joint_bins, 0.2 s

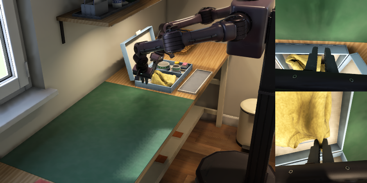R joints 71 16 -85 67 -62 -18 133, 594 9 83, 24 24 -94, -4 97 24, 5. L joints 84 44 -108 79 -45 18 40, 572 168 90, 11 -46 -88, 99 4 10, 13. Torso joints 785. Base. Camera -210 1775 954, 41 -79 -46, -89 -45 -2

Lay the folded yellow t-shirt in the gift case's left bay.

125 141 133 143 129 132 128 0 128 128 128 128 128 128 128 31 128 128 128 128
